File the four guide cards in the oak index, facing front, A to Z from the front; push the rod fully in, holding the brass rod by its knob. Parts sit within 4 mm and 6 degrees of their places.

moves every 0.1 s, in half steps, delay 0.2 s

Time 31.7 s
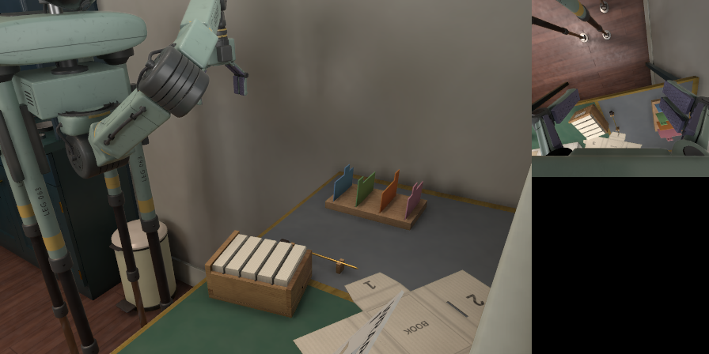C524 R465563518500600500576500565120e455535435

hold
B503503500
B510511500
B518521499
B524528499
B525529499
B521524499
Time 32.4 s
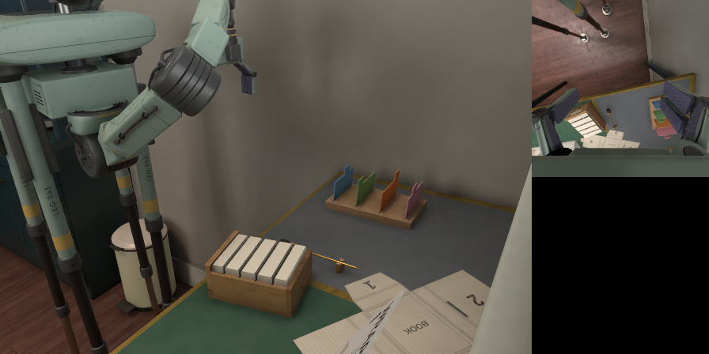C524 R473563518500600500576500565120e461534434

B512514499
hold
hold
hold
hold
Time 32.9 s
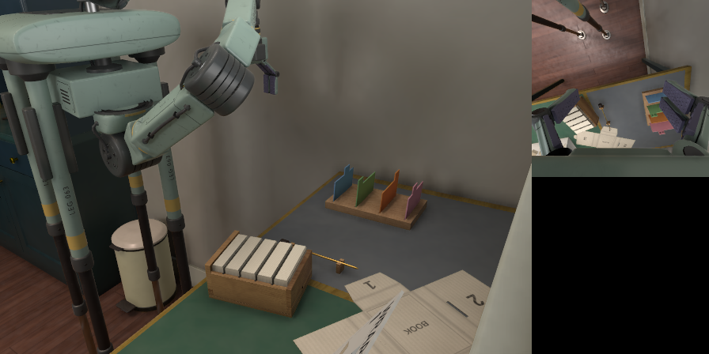C524 R485563518500600500576500564120e475535434

hold
hold
R525508498500510500460
R552518496500520500460
R575526493500530500460
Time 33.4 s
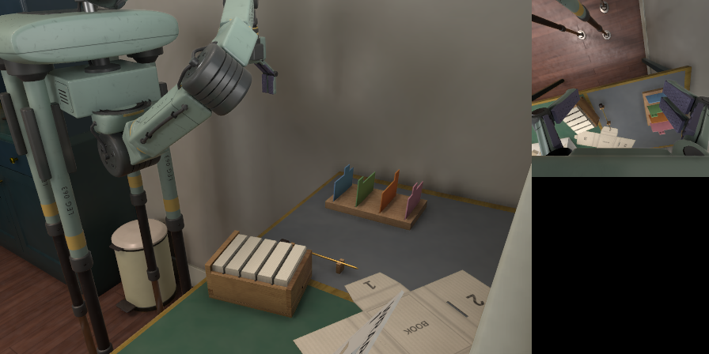C524 R485563518500600500577500564120e474535434

R583530492500534500460
R589530491500536500460
R591532490499538498460
R591532490499536498460
R592532492501536497460
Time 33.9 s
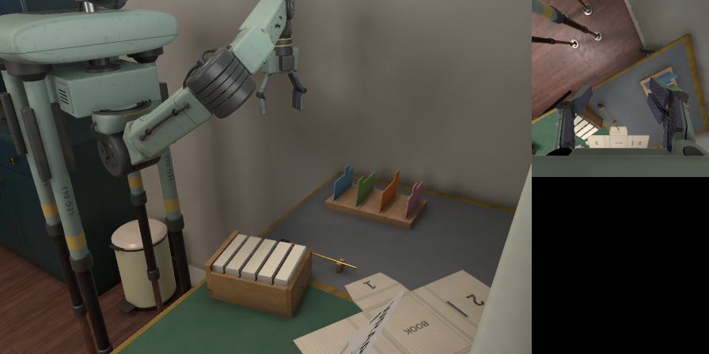C524 R504570516499600500591501542088e476536435

R592530492501538497460
R592530492499538498460
R592532492499536498500
R593532494501536497500
R590532493501536497500
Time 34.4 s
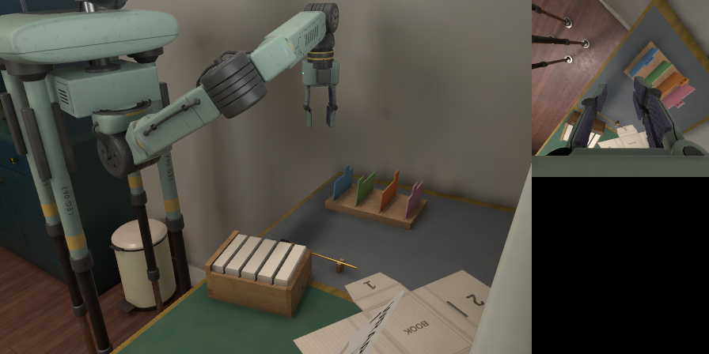C524 R531579513499600500600501504038e481538440

R590532493499538498500
R590530493499538498500
R592532492499536498500
R590532493501536497500
R592536492501536497500
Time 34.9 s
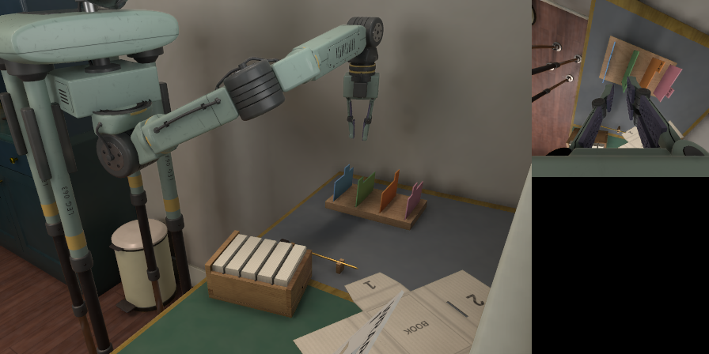C524 R556588511499600500595501470021e489543451

R582546494499534498500
R568554496498528496500
R543552500498516496500
R520542501499508498500
R507522501
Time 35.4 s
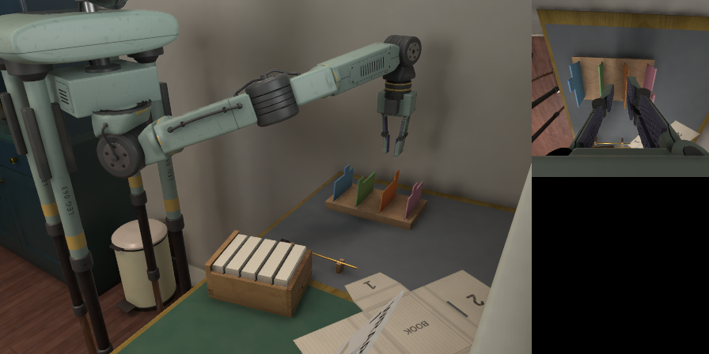C524 R577600509499600500582501443021e498553467

hold
hold
hold
R502516499
R503534497
R501544497
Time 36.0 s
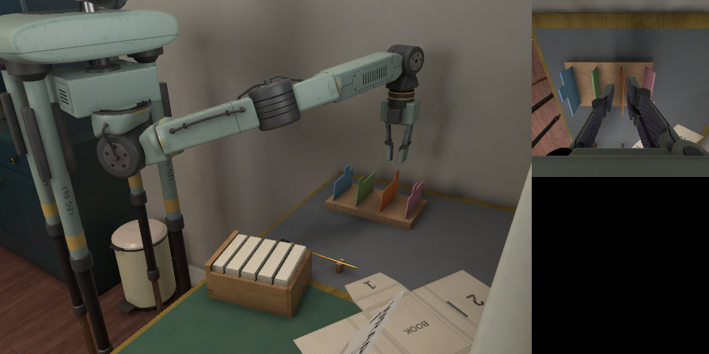C524 R578604509500600500581500442021e499556468

R500544500
R500540500
R500532500
R500518500
hold
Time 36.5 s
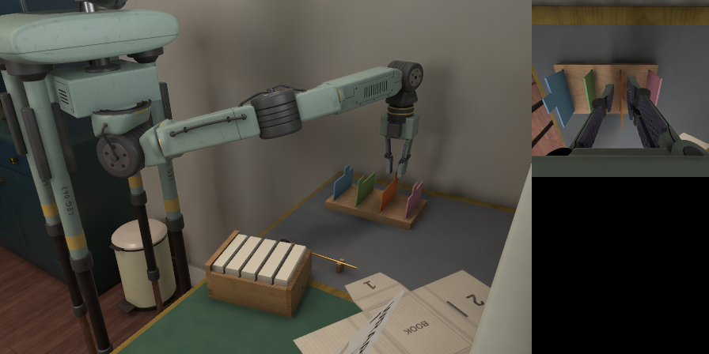C524 R579614508500600500581500442021e500560465

hold
R500500500500500500479
hold
hold
hold
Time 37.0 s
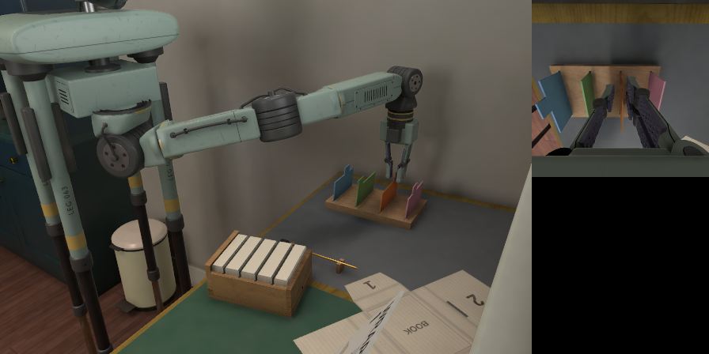C524 R579617508500600500581500442016e500561465

hold
hold
hold
hold
hold
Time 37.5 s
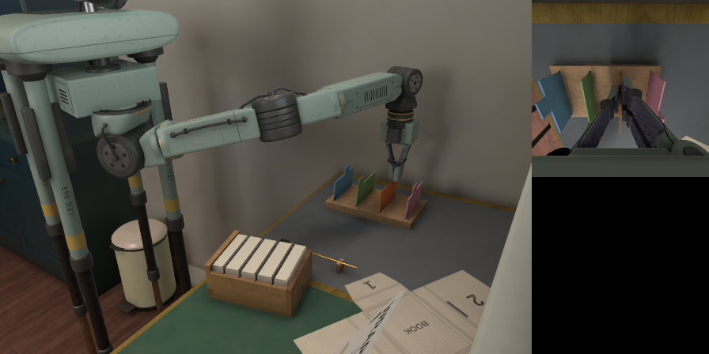C524 R579617508500600500581500442002e500561465

hold
R500476500
R500452500
R500426500
R500410500
R494400496
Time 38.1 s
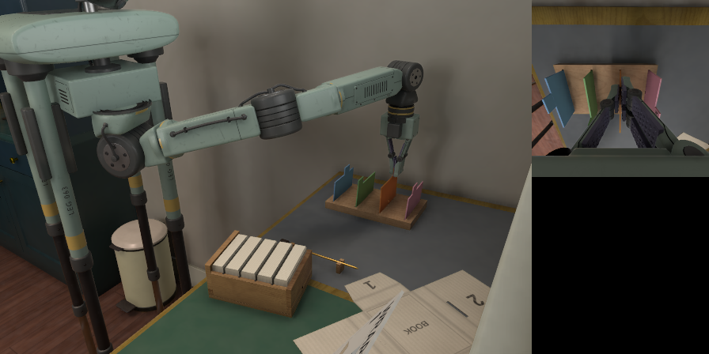C524 R579612508500600500581500442002e500559466

R482400488500498500500
R455424469500496500500
R430454451500496500500
R414480438501496502500
R409494438501494502500
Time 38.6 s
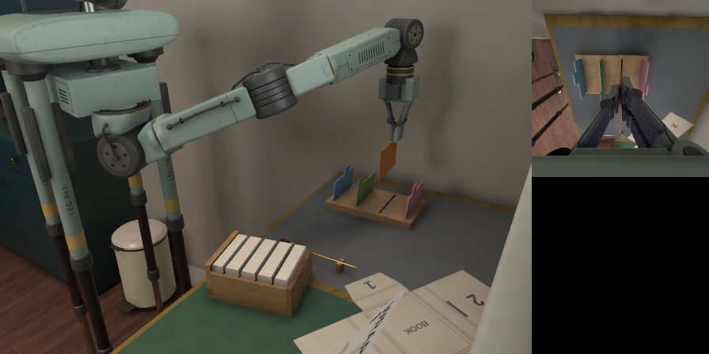C524 R574587506500600500582499443002e496547465

R409498438501494502500
R409498438502494504500e439496404
R407498437502494504500e441512410
R409498436499494503500e435512416
R409498436499494503500
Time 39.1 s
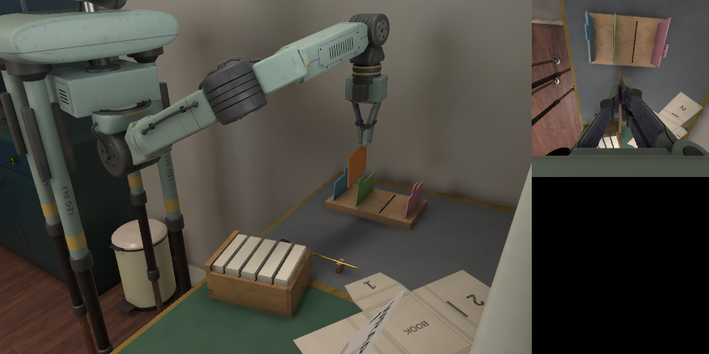C524 R550584489501600500585499447002e479541435

R407498437501494502500
R407498437501494502500
R409498436502494504500
R409498436500494504500
R407498437499494503500
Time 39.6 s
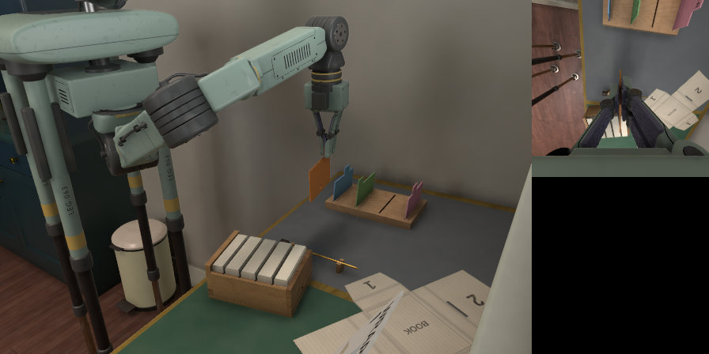C524 R528583473502600500588499452002e458543414

R407498437501494502500e396508458
R407498437501494502500e392510464
R409498438501494502500
R412502439501494502500
R421522444501494502500e396522484
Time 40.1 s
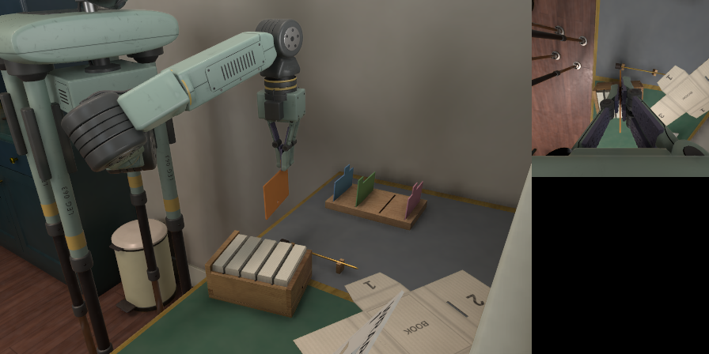C524 R503582456501600500590499457002e431546401

R437540457e399500501
R461546475499498503500e432500502
R482540488e469512498
R497524497e492510497
hold
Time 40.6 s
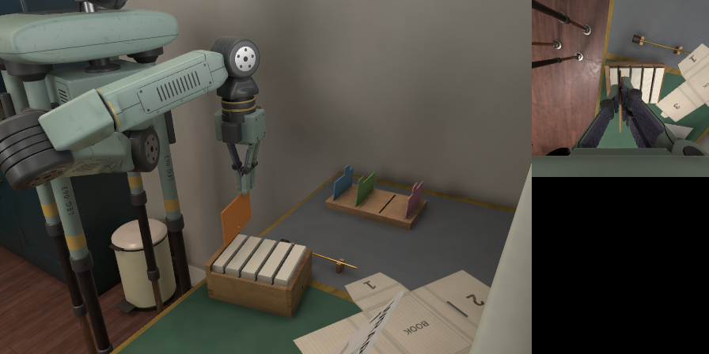C524 R481589442500600500592500461002e406550398

hold
hold
R499514498
R497528499
R496530502
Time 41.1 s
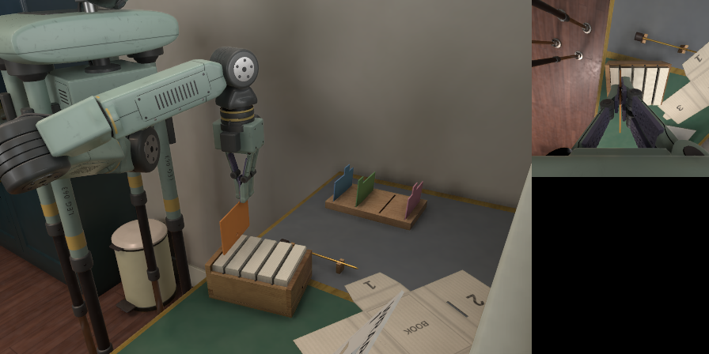C524 R481592441500600500592500461002e405552398

R498524501
R500522500
R500526500
R500534500
R500540500
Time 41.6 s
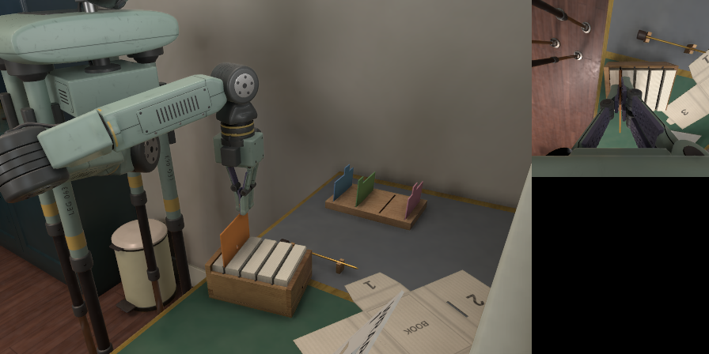C524 R481599441500600500592500461002e404555397

R500546500
R500550500
R500542500
R500534500
R500520500
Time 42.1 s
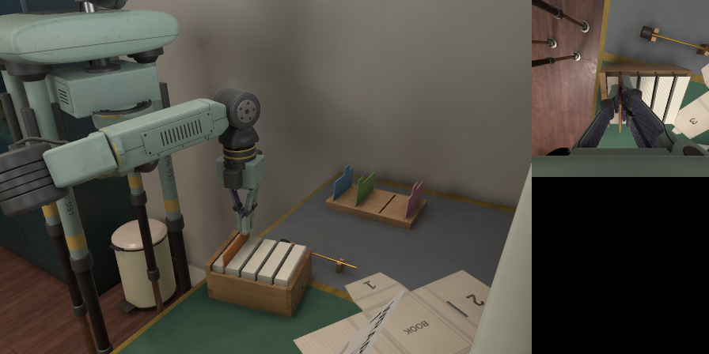C524 R481610441500600500592500461002e404560395

R500508500502500499514
R500502500
hold
hold
hold
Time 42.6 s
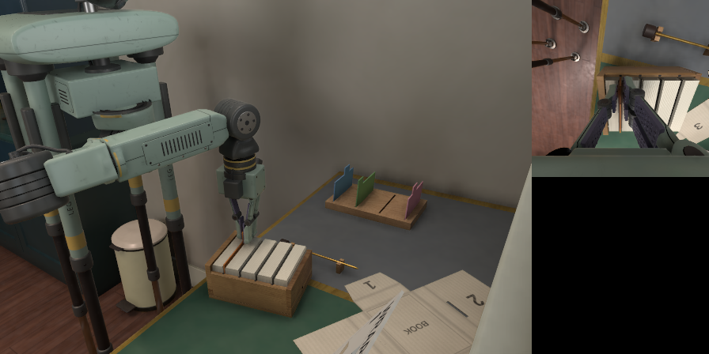C524 R481616441500600500592500461009e403563395

hold
hold
hold
R500470500
R503440503
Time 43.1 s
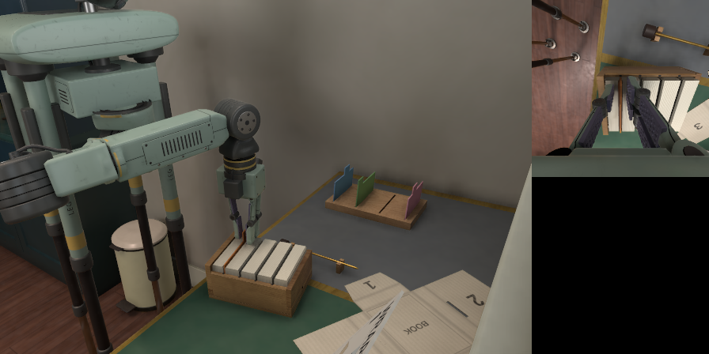C524 R481616441500600500592500461020e403563395

R521432526500502500500
R542444550498504501500
R559466571500506500500
R568486580500506500500
R569496584500506500500
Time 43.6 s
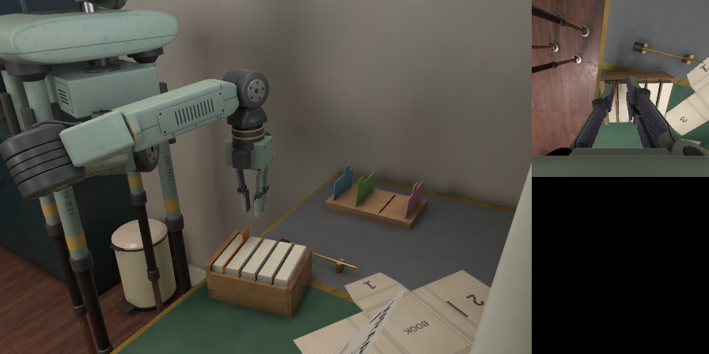C524 R487602448500600499591500459020e411554396

R573498587502506499500e621488530
R573496587502508499500e621506532
R571498583502508499500e611498543
R572498585499506498500e604494552
R571496583499506498500e605514554
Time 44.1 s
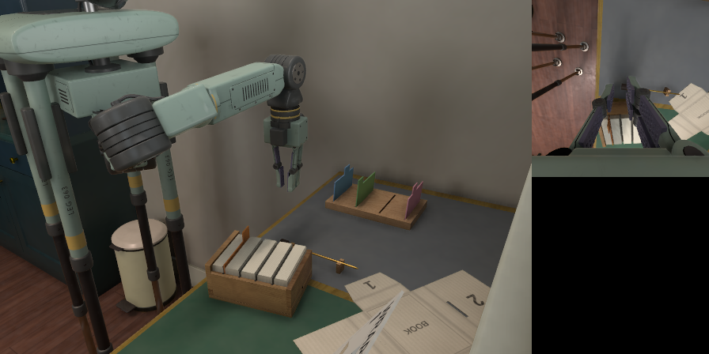C524 R504600469499600500589500454020e443547404

R571496583501506497500e599516561
R571498583502508499500e587504568
R569498584499508498500e576496575
R572496585501506497500
R571496583501506497500
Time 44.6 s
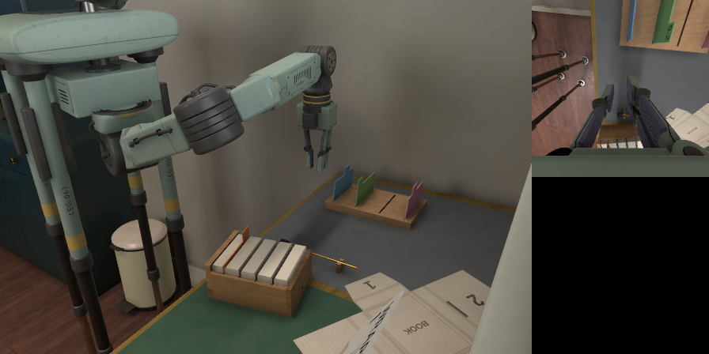C524 R526599495499600500585501448020e471548421

R571498583501506497500
R567512578499506498500
R561526568499506498500
R539536542
R518538518501502497500
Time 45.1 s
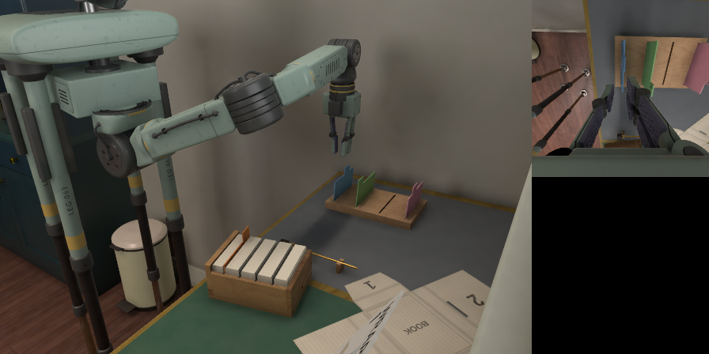C524 R544600517499600499582500443020e489548444

R505524502
R501510497
hold
hold
R500514500
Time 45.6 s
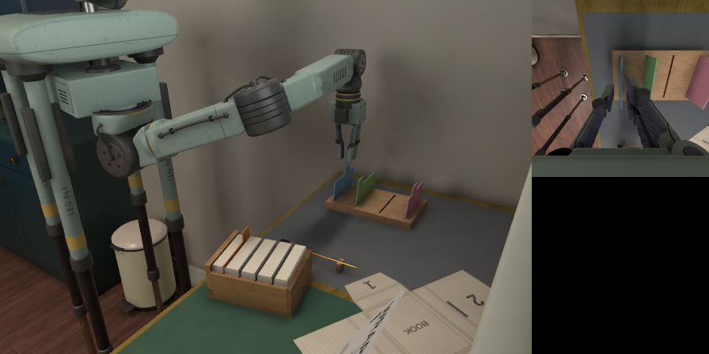C524 R548606522500600500581500442020e493552450

R500530500
R500538500
R500538500
R500532500
R500524500
